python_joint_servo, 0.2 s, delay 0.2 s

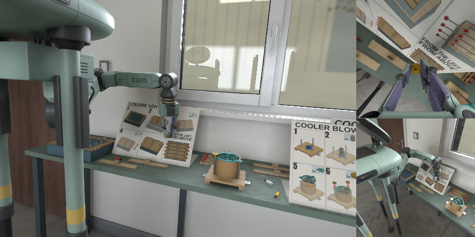R joints -33 106 80 121 81 91 -127, 609 -201 883, 16 0 -99, 60 -79 10, 22. Torso joints 590. Base. Camera -302 -538 1114, 94 30 -16, 32 -95 6
arm.servo_j([-0.572, 1.846, 1.393, 2.115, 1.406, 1.580, -2.225])
arm.gripper.move(0.022)
torso.move(0.590)
base.move(0.000, 0.000, 0.000)

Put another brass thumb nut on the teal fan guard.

arm.servo_j([-0.270, 1.871, 1.470, 1.835, 1.313, 1.584, -2.577])
arm.gripper.move(0.013)
